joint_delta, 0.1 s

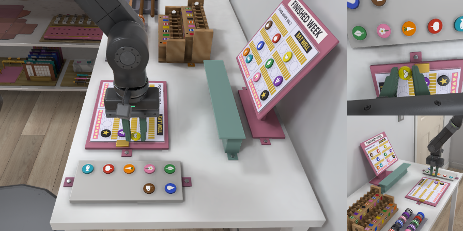R joints 6 46 97 0 35 93, 513 -112 50, 3 -1 -100, -99 14 -3, 23. Torso joints 479. Camera 482 -629 564, 17 73 -66, 98 -18 5

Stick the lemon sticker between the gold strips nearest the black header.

R446506488498513556499
